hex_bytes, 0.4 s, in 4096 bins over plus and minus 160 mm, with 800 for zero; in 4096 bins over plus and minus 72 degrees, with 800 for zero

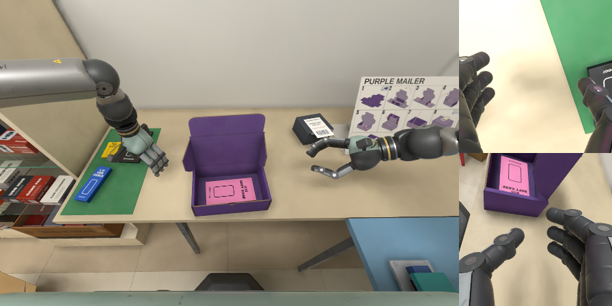R 252 423 325, -83 53 19, -7 -43 90, 26, tips 0 -22 145, 23 21 147, 0 21 147, -23 21 147. L -285 506 383, 0 100 0, -89 0 45, 100, tips 0 60 145, 23 -58 147, 0 -58 147, -23 -57 146. Base. Head 0 50. Camera 593, 0 77 64, 100 0 0

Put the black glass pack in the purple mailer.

800800800800800800CB28008008008008008008008008008008008005F4C578A28097FA6AB34F800800800800800800800800800800800800800800800800800
